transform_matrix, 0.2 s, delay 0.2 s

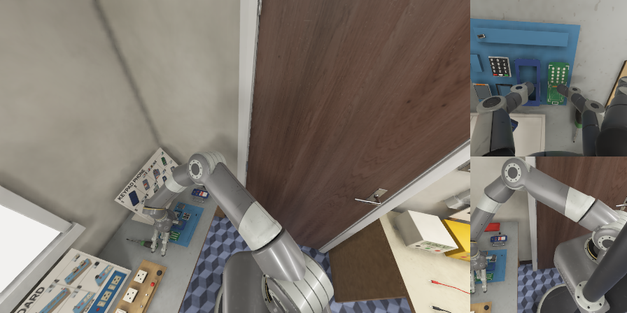R 379 504 54, 0 0 -100, -95 30 0, 44, tips 0 -41 176, 30 125 157, 0 26 178, -30 124 157. Base. Camera 21 153 1000, 70 -3 -71, -5 -100 0
matrix: -0.303 -0.953 0.000 0.379 -0.953 0.303 0.001 0.504 -0.001 0.000 -1.000 0.054; gripper: 0.044; thumb: 0.000 -0.041 0.176; index: 0.030 0.125 0.157; middle: 0.000 0.026 0.178; ring: -0.030 0.124 0.157
base: 0.000 0.000 0.000

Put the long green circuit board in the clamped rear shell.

matrix: -0.302 -0.953 0.002 0.358 -0.953 0.302 0.002 0.514 -0.002 -0.001 -1.000 0.046; gripper: 0.020; thumb: 0.000 -0.025 0.173; index: 0.030 0.121 0.160; middle: 0.000 0.008 0.173; ring: -0.030 0.120 0.161
